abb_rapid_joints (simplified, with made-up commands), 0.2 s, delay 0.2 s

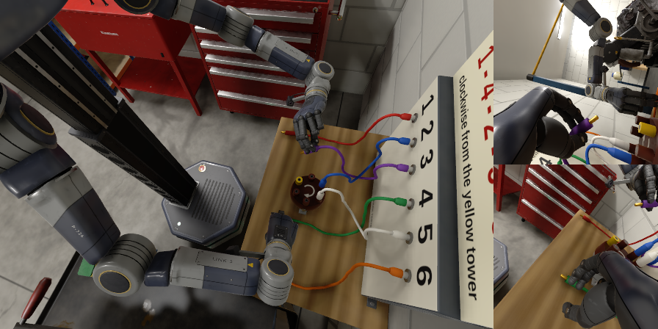R joints 35 46 -63 49 -96 81 90, 499 -156 859, -10 8 -99, -4 100 8, 27, tips 15 26 125, 24 68 125, 6 68 126, -10 40 66, -21 39 60. L joints 39 48 -77 49 -31 77 30, 551 57 1010, 45 -80 -40, 48 59 -65, 11, tips 16 -34 124, 23 -60 125, 6 -59 125, -10 -43 55, -22 -42 51. Torso joints 694. Base. Camera 546 -274 1586, -24 37 -90, 95 30 -13
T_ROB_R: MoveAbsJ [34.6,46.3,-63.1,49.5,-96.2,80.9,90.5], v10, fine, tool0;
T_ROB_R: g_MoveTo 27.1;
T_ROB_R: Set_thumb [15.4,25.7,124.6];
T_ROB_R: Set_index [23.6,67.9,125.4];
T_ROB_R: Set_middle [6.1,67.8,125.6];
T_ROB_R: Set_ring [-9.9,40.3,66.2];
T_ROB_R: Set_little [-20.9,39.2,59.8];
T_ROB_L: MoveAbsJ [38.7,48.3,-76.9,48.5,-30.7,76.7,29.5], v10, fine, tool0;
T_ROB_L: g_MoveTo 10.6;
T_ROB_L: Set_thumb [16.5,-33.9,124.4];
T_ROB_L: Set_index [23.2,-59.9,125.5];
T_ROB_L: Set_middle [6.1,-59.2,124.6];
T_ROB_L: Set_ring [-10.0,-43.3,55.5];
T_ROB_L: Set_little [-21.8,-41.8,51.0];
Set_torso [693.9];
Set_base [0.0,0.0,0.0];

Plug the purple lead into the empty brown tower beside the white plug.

T_ROB_R: MoveAbsJ [34.7,46.3,-63.1,49.5,-96.2,80.9,90.5], v10, fine, tool0;
T_ROB_R: Set_thumb [15.5,25.8,124.7];
T_ROB_R: Set_middle [6.2,67.8,125.6];
T_ROB_R: Set_ring [-9.9,40.2,65.7];
T_ROB_R: Set_little [-21.6,39.0,59.0];
T_ROB_L: MoveAbsJ [40.1,41.4,-75.6,61.2,-37.8,59.5,12.3], v300, fine, tool0;
T_ROB_L: g_MoveTo 0.0;
T_ROB_L: Set_thumb [17.0,-63.8,110.4];
T_ROB_L: Set_index [21.2,-43.0,118.5];
T_ROB_L: Set_middle [5.1,-47.9,118.6];
T_ROB_L: Set_ring [-10.1,-43.6,55.3];
T_ROB_L: Set_little [-21.4,-41.8,51.0];
